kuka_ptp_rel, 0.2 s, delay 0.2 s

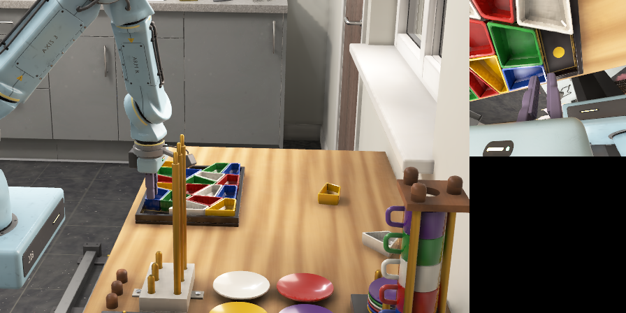R joints -7 36 30 133 -57 25 -99, 377 196 52, 1 2 -100, -13 -99 -2, 13. Torso joints 513. Base. Camera 632 -1364 678, -5 94 -33, 100 5 1

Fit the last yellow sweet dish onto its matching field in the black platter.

PTP_REL {A1 0.32, A2 2.15, A3 -0.16, A4 -6.28, A5 -0.35, A6 3.78, A7 -3.68}
